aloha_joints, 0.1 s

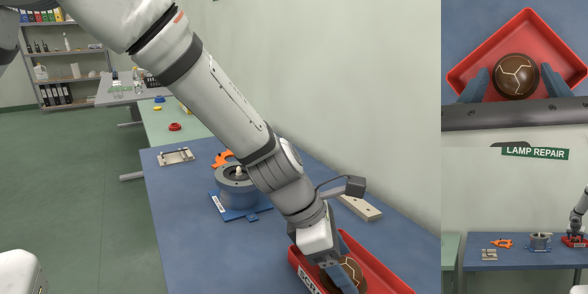R joints 1 35 106 -67 21 -84, 684 -87 37, 46 -34 -82, -60 -80 0, 74. Torso joints 434. Camera 385 -311 419, 31 85 -42, 93 -36 -4
[0.021, 0.618, 1.857, -1.163, 0.370, -1.471, 0.67, 0.434]

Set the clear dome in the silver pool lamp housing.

[0.015, 0.542, 1.832, -0.920, 0.414, -1.748, 0.67, 0.434]
